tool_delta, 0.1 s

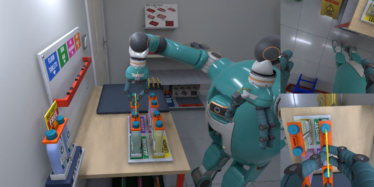R -18 394 689, -6 100 0, -100 -6 -7, 0, tips 0 -8 145, 12 8 146, -12 8 146. L 320 360 457, 0 100 0, -31 0 95, 126, tips 0 75 145, 12 -74 147, -12 -74 147. Base. Camera 676, 0 47 88, 100 0 0

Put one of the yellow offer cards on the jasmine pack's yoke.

R504500507500501500500t500508497i500495498m500494497 L500501500 B500500500
